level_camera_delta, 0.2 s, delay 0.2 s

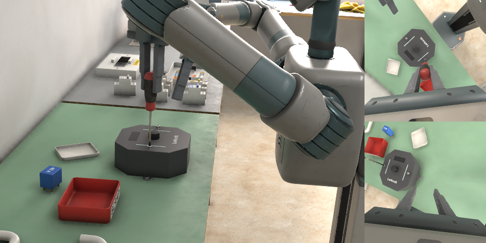R 9 532 1684, -25 91 -32, -10 31 95, 58. L -60 424 1414, 1 100 0, 79 -1 -62, 28. Base. Camera 1512, 2 34 94, 100 -5 0

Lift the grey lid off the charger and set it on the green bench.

R499500500 L497504500500374501472 B500500500
